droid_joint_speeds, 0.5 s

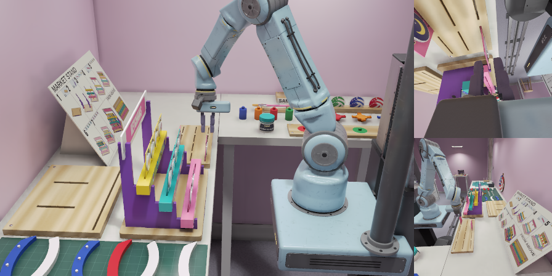R joints 11 23 -31 121 12 62 12, 393 -187 929, -1 26 -97, -100 -1 0, 16. Torso joints 466. Base. Camera 308 1057 1498, 6 -90 -44, -100 -6 0

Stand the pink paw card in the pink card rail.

[0.02, 0.06, 0.03, 0.04, 0.08, -0.09, -0.04, 0.78, 0.000, 0.000, 0.000, 0.000]
